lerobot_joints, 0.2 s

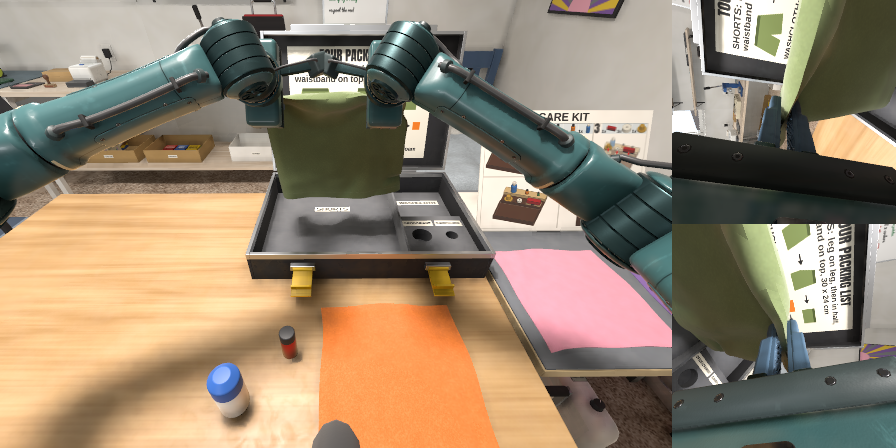R joints 85 19 -63 88 28 -81 -32, 663 -70 1120, 90 1 -44, 44 -1 90, 8. L joints 94 28 -76 92 37 -75 -26, 661 104 1122, 90 -1 -43, -43 0 -90, 8. Torso joints 328. Base. Head 0 38. Camera 116 0 1269, 79 0 -62, 0 -100 0
{"right_j1.pos": 85.2, "right_j2.pos": 19.3, "right_j3.pos": -63.5, "right_j4.pos": 88.1, "right_j5.pos": 27.9, "right_j6.pos": -81.2, "right_j7.pos": -32.3, "right_grip.pos": 8, "left_j1.pos": 94.3, "left_j2.pos": 28.0, "left_j3.pos": -76.1, "left_j4.pos": 91.5, "left_j5.pos": 37.3, "left_j6.pos": -74.8, "left_j7.pos": -25.9, "left_grip.pos": 8, "t1.pos": 328.1, "forward.pos": 0.0, "left.pos": 0.0, "turn_left.pos": 0.0, "pan.pos": 0.0, "tilt.pos": 38.0}

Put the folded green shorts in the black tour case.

{"right_j1.pos": 84.6, "right_j2.pos": 17.6, "right_j3.pos": -64.3, "right_j4.pos": 83.4, "right_j5.pos": 24.7, "right_j6.pos": -76.2, "right_j7.pos": -32.2, "right_grip.pos": 5, "left_j1.pos": 93.0, "left_j2.pos": 27.2, "left_j3.pos": -76.7, "left_j4.pos": 87.6, "left_j5.pos": 33.9, "left_j6.pos": -70.2, "left_j7.pos": -26.3, "left_grip.pos": 5, "t1.pos": 328.2, "forward.pos": -0.1, "left.pos": 0.1, "turn_left.pos": 0.0, "pan.pos": 0.1, "tilt.pos": 37.9}
